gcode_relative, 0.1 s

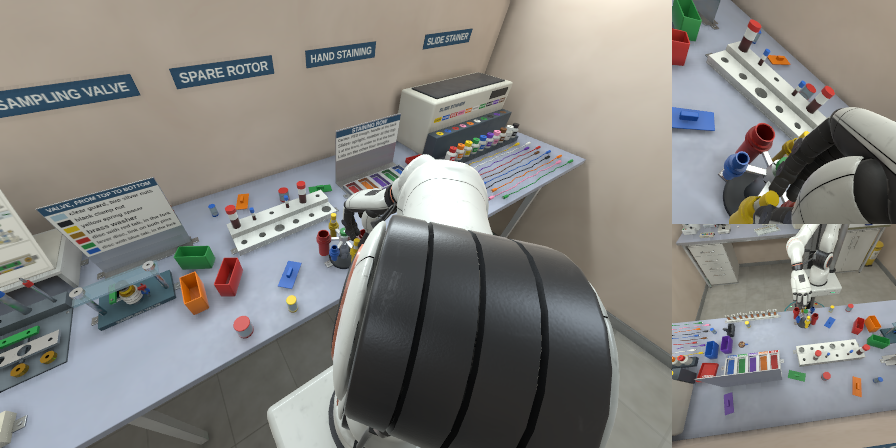R 399 -208 149, -1 1 -100, 99 17 -1, 19, tips 32 50 178, 30 85 176, 6 95 178, -14 57 94, -31 55 84. Base. Head -32 45. Camera 10 113 702, 60 -37 -70, -52 -85 0

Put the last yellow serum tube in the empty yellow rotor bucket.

G91 G1 X0.0 Y0.0 Z0.0 A0.0 B0.0 C0.0 S22.8
M100 (thumb) 1.5 -0.6 -1.1
